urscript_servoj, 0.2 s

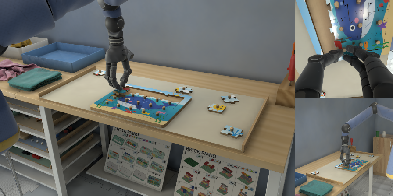R joints 109 17 -119 108 -63 10 1, 693 3 63, 0 0 -100, -100 3 0, 1, tips 0 -13 176, 15 14 178, -15 8 177. Torso joints 604. Camera -133 -891 570, 67 60 -43, 65 -76 -4
servoj([1.8975, 0.3023, -2.0730, 1.8910, -1.1008, 0.1675, 0.0097])
rq_move(253)
set_thumb([0.000, -0.013, 0.176])
set_index([0.015, 0.014, 0.178])
set_middle([-0.015, 0.008, 0.177])
set_torso([0.604])

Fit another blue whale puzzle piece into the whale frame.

servoj([1.8899, 0.3024, -2.0750, 1.8883, -1.0986, 0.1612, 0.0132])
rq_move(255)
set_thumb([0.000, -0.010, 0.175])
set_index([0.015, 0.010, 0.177])
